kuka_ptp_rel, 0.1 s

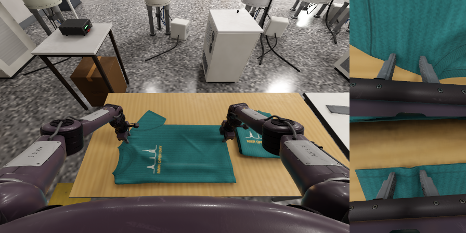R joints 57 20 -100 24 -52 5 8, 544 -319 15, 0 0 -100, -100 -1 0, 44. L joints 57 22 -100 30 -52 2 12, 537 305 14, 0 1 -100, -100 -1 0, 44. Torso joints 930. Base. Head 0 54. Camera 128 -1 831, 58 0 -81, 0 -100 0

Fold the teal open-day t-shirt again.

R: PTP_REL {A1 -0.12, A2 0.26, A3 0.07, A4 0.36, A5 0.17, A6 -0.20, A7 0.01}
R: GRIP(41.4)
L: PTP_REL {A1 -0.01, A2 0.51, A3 0.16, A4 0.99, A5 0.01, A6 -0.50, A7 0.27}
L: GRIP(41.0)
